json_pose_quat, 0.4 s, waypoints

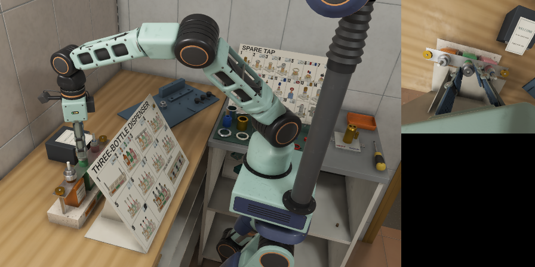R 565 175 1038, 1 0 -100, 56 -83 0, 34. Base. Camera -11 902 1722, 23 -79 -57, -95 -32 7
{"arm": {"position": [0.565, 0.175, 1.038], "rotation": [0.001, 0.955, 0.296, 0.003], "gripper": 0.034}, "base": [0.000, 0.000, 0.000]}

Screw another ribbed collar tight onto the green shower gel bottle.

{"arm": {"position": [0.566, 0.175, 1.033], "gripper": 0.025}}
